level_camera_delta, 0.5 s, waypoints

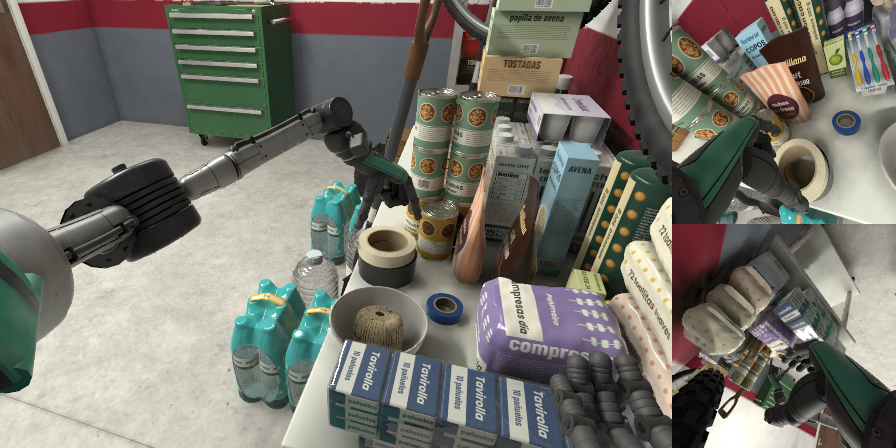R 195 189 173, 11 -22 97, 3 98 22, 73, tips 15 3 125, 21 91 126, 4 91 125, -12 91 122, -27 93 108. L 99 382 646, 3 99 -11, -96 0 -27, 73, tips 16 13 123, 16 -106 123, 6 -44 76, -10 -40 69, -22 -38 66. Camera 507, 0 52 85, 100 0 0

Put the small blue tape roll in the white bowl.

R500500500500500500499t500500500i500500500m500500500r500500500l500500500 L513508481495497498486t500488501i500510501m500500498r500500497l501500494
